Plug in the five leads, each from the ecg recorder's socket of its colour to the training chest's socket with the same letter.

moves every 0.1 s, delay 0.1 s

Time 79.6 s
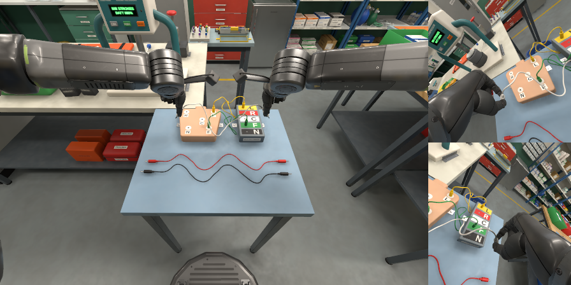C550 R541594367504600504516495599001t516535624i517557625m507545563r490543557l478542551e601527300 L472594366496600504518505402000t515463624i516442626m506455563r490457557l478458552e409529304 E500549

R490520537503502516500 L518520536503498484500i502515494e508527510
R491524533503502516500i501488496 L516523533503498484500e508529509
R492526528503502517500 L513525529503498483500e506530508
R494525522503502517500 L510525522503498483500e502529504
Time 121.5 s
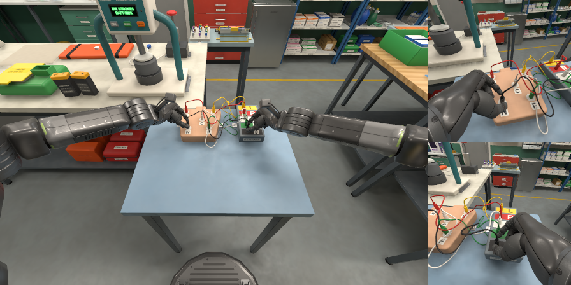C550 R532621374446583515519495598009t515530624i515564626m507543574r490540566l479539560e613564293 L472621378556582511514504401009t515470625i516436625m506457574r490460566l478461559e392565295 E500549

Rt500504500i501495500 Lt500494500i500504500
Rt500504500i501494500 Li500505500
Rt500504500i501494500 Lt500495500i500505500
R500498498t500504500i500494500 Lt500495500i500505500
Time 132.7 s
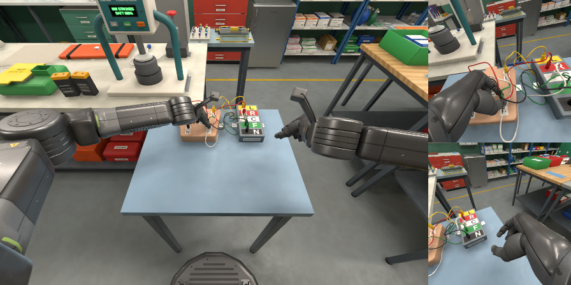C550 R551598345459582540570500571011t515528625i515565625m507543574r490540566l479539559e626555279 L493623379541590512527501404000t515463624i516443626m507455563r490457556l478458551e413566308 E500549

Lt502481492i504521491m500500502r499500503l501501503
L499500499t500501499i500500498m500501506r500502508l501502507
Lt500508500i499492499m500501506r500501506l500502505
L499500499t500509500i499490499r500501503
Lt500508500i499491500m500500502r500500502l500500502
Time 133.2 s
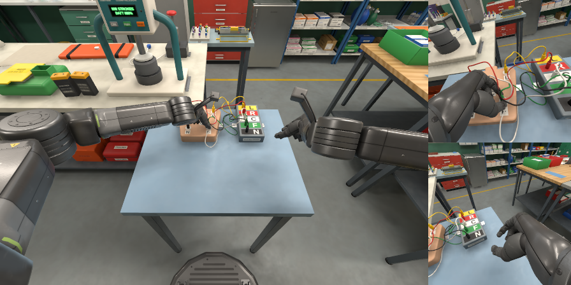C550 R551598345459582540570500571011t515528625i515565625m507543574r490540566l479539559e626555278 L493624379541590512527500404005t515468624i516439625m507456569r490459563l478461557e413566308 E500549

Lt500503500i500497500m500500502
Lr500500502
L497498498t500499500m499500502r500500502l501500501
L493498497t500499500i500501500m499500502
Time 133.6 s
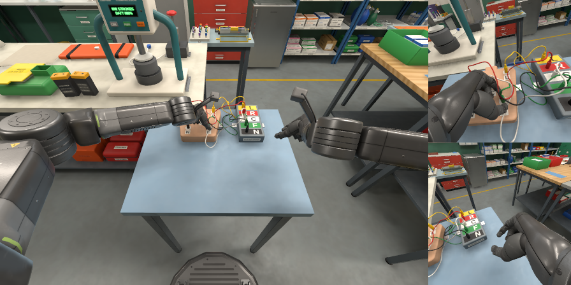C550 R551598345459582540570500571011t515528625i515565625m507543574r490540566l479539559e626555278 L492624379541590512527500404013t515473624i515434625m507456571r490459565l478461559e413566308 E500549

L488496495m500500502r500501501
L484494492m500500502l500500501
L482491486500499499500m500500502
L481488480500498499500e478492490
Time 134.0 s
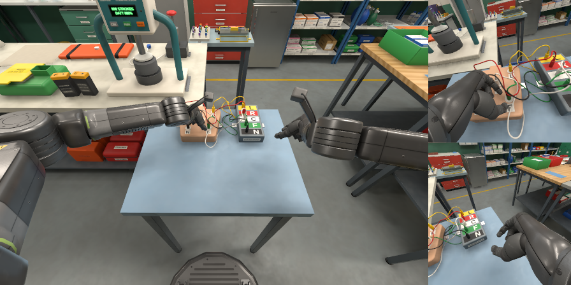C550 R551598345459582540570500571011t515528625i515565625m507543574r490540566l479539559e626555278 L487622376541590512527500404012t515472624i515434625m506456573r490460566l479461560e406566305 E500549

L480482474501495498500e476490488
L479475471502491497500
L475472471502488497500
L470472472502485496500
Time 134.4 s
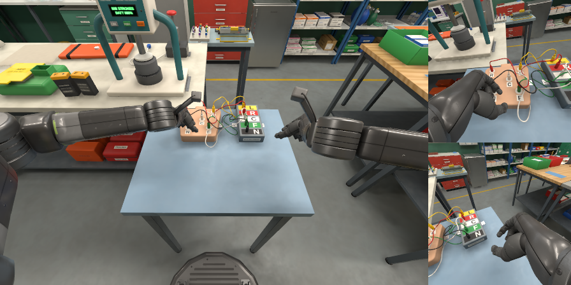C550 R551598345459582540570500571011t515528625i515565625m507543574r490540566l479539559e626555278 L478612365543588519539502408012t515472624i515434625m506456574r490460566l479461560e396562299 E500549

L466473473502483495500
L462475474502483495500e474492477
L462478477502484496500e476492477
L465482481502485496500e478492478
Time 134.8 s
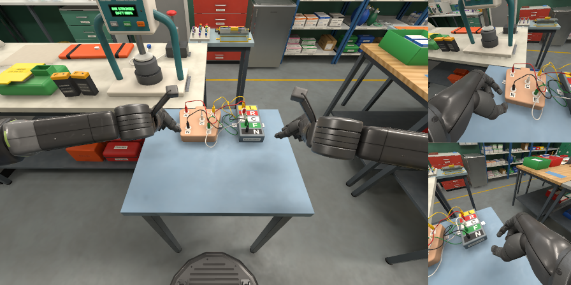C550 R551598345459582540570500571011t515528625i515565625m507543574r490540566l479539559e626555278 L463602355542585533560501420012t515472624i515434625m506456574r490460566l479461560e385559289 E500549

L472488485502487496500
L479492491501490497500
L487495495501494499500
L495498498500497500500
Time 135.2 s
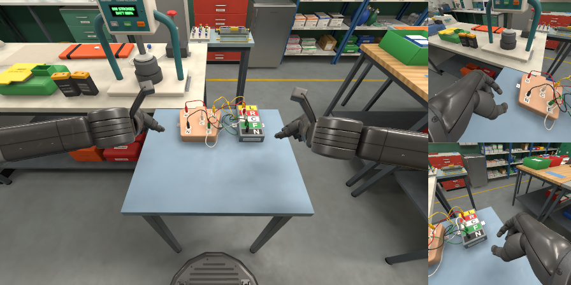C550 R551598345459582540570500571011t515528625i515565625m507543574r490540566l479539559e626555279 L454598351540582541571500429012t515472624i515434625m506456574r490460566l479461560e379558283 E500549

hold
hold
hold
hold
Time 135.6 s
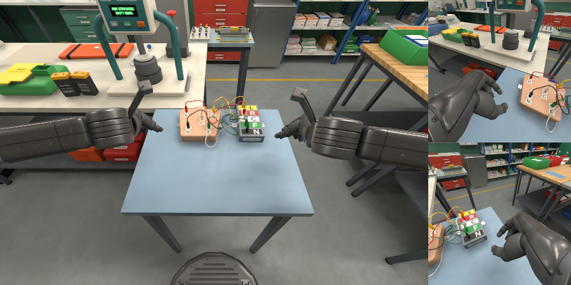C550 R551598345459582540570500571011t515528625i515565625m507543574r490540566l479539559e626555278 L453598350540582541572500430012t515472624i515434625m506456574r490460566l479461560e380558283 E500549

hold
hold
hold
hold
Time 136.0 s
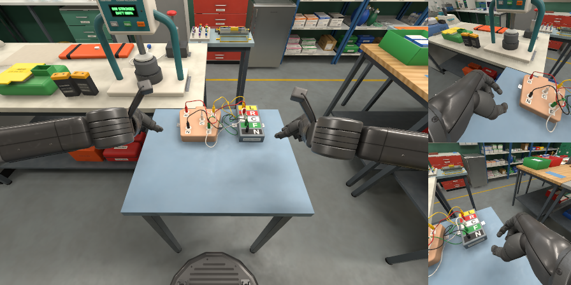C550 R551598345459582540570500571011t515528625i515565625m507543574r490540566l479539559e626555279 L453598350540582541572500430012t515472624i515434625m506456574r490460566l479461560e380558283 E500549

hold
hold
hold
hold
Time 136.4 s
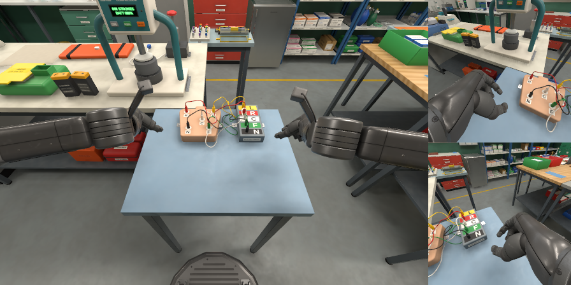C550 R551598345459582540570500571011t515528625i515565625m507543574r490540566l479539559e626555279 L453598350540582541572500430012t515472624i515434625m506456574r490460566l479461560e380558283 E500549

done
